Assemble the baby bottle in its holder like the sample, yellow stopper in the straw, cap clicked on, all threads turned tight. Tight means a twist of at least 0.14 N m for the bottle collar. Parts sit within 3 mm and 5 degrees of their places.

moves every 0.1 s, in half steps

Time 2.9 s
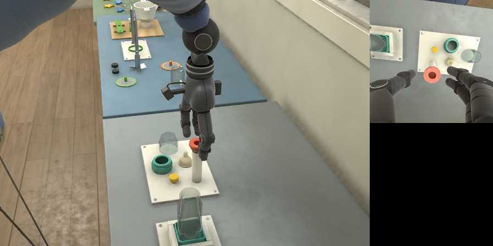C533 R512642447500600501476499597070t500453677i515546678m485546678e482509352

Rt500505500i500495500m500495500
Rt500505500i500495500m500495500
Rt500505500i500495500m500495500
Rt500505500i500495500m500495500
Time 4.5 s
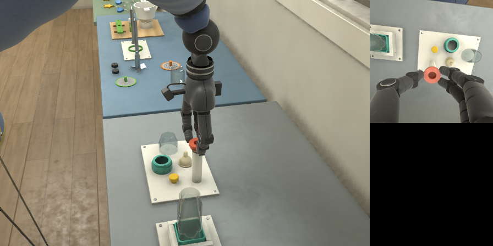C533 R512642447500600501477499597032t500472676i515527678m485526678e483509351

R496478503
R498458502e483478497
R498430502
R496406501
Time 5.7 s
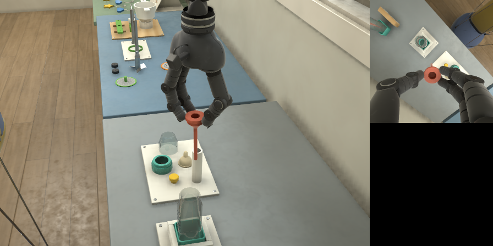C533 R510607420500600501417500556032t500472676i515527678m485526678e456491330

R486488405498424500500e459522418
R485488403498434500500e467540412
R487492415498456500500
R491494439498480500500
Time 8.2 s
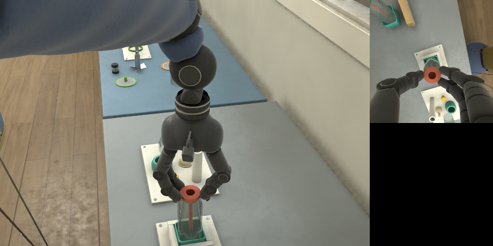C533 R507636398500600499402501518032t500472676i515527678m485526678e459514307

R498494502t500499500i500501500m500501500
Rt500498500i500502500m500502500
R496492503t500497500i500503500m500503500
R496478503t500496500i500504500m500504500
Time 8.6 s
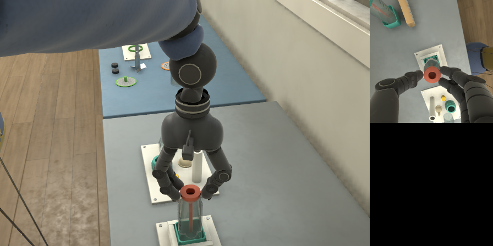C533 R507635398500600499402500518038t500469677i515530678m485529678e459514307

R495464509500496500500t500497500m500504500
R490464538500478500500
R486476569500458500500e523472551
R483494590498436502500e536470569
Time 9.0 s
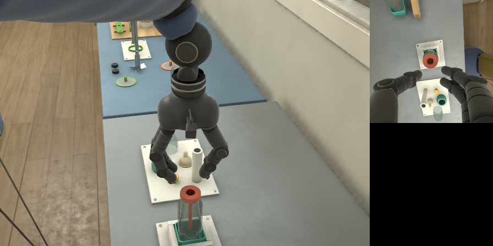C533 R505629408500600499400500496043t500467677i515533678m485532678e460509313

R482504598500422502500e542476576
R480510597500418500500e541482574
R478512597502416500500e540484576
R480520595502416502500e540492578
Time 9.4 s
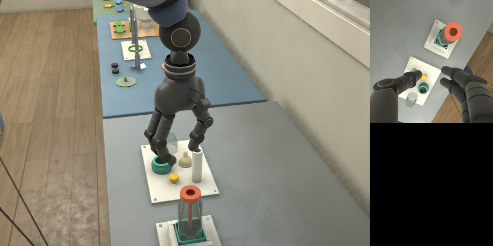C533 R502632426500600499416500445043t500467677i515533678m485532678e469503332

R481532591502422502500e544502580
R483554580502444500500e549518573
R487572565502468500500e554534564
R489584544502486500500e553550548
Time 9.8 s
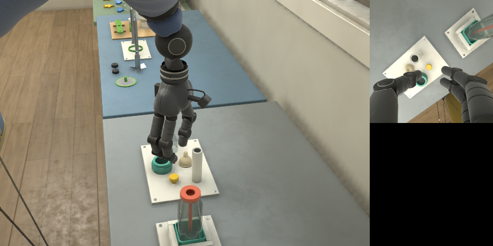C533 R499643443500600498447499415043t500467677i515533678m485532678e479505350

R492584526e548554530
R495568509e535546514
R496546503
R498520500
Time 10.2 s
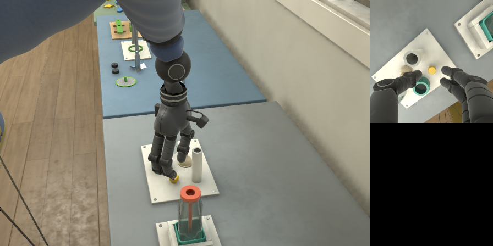C533 R498659446500600499448499414043t500467677i515533678m485532678e486514356

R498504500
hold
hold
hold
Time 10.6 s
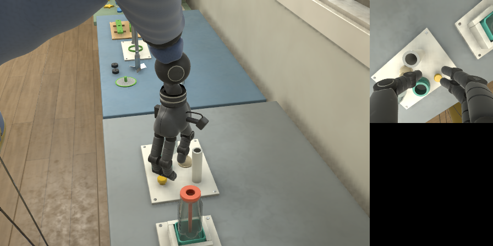C533 R498659446500600500448500414043t500467677i515533678m485532678e487514355

R484498499500522500500
R469498497500542500500
R463498496500548500500
R465496496500546500500e500506488
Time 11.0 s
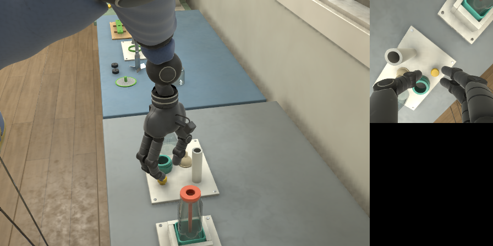C533 R492659445500600500426500433043t500467677i515533678m485532678e487516353

R477498498500528500500e499502492
R490498502500510500500
hold
hold
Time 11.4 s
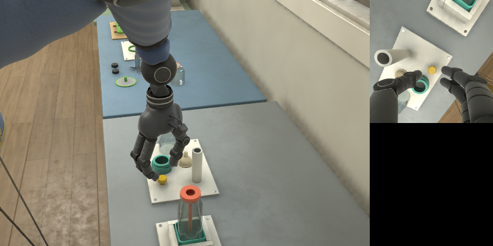C533 R490659445500600500421500439043t500467677i515533678m485532678e487516353

R498516500t500504500i500495500m500496500
R498534500t500505500i500494500m500495500
R498538502t500505500m500495500
R500530502t500505500i500494500m500495500
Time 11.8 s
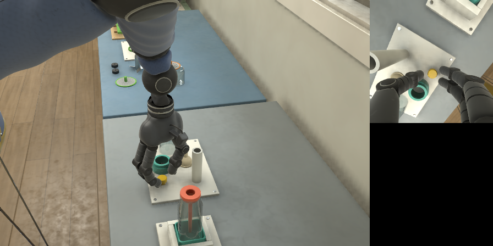C533 R491666445500600500421500439033t500472677i515527678m485527678e489520354

R498518502t500505500i500494500m500495500
Rt500505500i500494500m500495500
Rt500505500i500494500m500495500
Rt500505500i500494500m500495500
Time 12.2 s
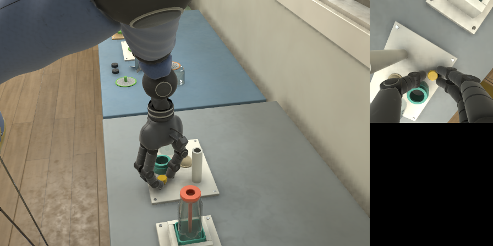C533 R491667445500600500421500439020t500478677i515520678m485521678e491522355

Rt500505500i500494500m500495500
Rt500505500i500494500m500495500
Rt500499500i500499500m500495500
Rt500504498i500496498m500497499
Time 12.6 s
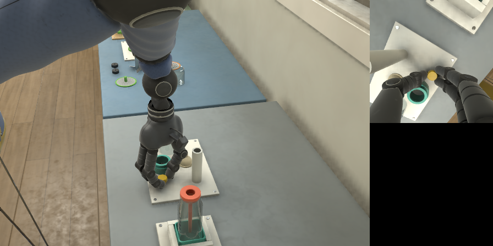C533 R491667445500600500421500439016t500479677i515517679m485518679e491522355

R498496500t500509496i500493496m500495497
R498482500t500510496i500493497
R498462500t500509497i500494498e484476489
R499438496e472460478
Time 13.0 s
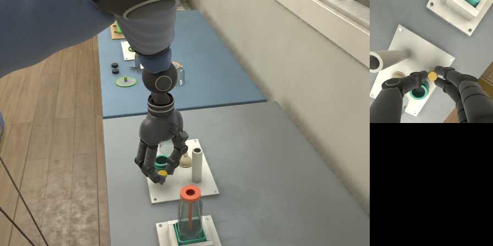C533 R491662445500600500421500439013t500481676i515516678m485518678e489519354

R502420486e461454464
R511412468i500493497m500494498e452456443
R518414450t500509497i500492497m500493498e445464428
R523426433t500510496i500491497m500492498e447480416
